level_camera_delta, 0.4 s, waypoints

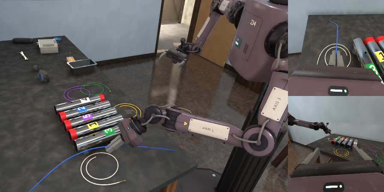R 203 510 1215, -52 7 -85, -85 -15 50, 110. L -63 628 614, -71 64 -29, -37 0 93, 2. Camera 1529, 6 53 85, 99 -11 0

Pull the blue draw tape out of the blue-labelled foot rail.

R500500501500500500500 L505561489500500500498
